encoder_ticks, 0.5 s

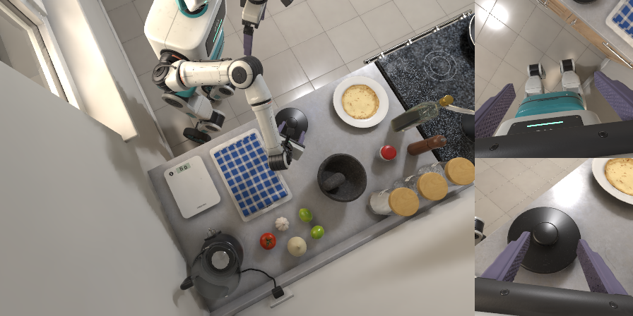R joints 120 -9 134 82 83 94 42, 539 -229 74, 13 70 -71, 98 -18 0, 76. L joints 148 1 -95 70 147 -105 75, 301 -47 340, 0 0 -100, 0 -100 0, 128. Torso joints 329. Camera 428 -594 1138, -6 17 -98, 95 31 0
3416,1949,3572,2981,2987,3121,2530,76,3735,2057,964,2848,3723,858,2897,128,329

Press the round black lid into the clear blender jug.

3357,1934,3600,2872,2939,3167,2478,76,3735,2057,964,2848,3723,857,2897,128,329
